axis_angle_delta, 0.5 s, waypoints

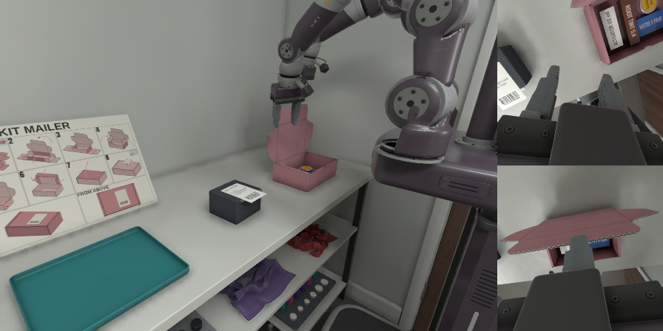R 514 -160 317, 18 -2 -98, -7 -100 1, 0. L 431 74 262, 15 -24 -96, -59 -80 11, 52. Base. Camera -2 849 423, 56 -76 -34, -80 -60 4

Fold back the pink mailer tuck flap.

right position: -0.4 0.1 -2.2; rotation: 0.18 0.98 0.06 0.9
left position: 0.0 0.0 0.0; rotation: -0.38 0.90 -0.22 0.1
base: 0.0 0.0 0.0
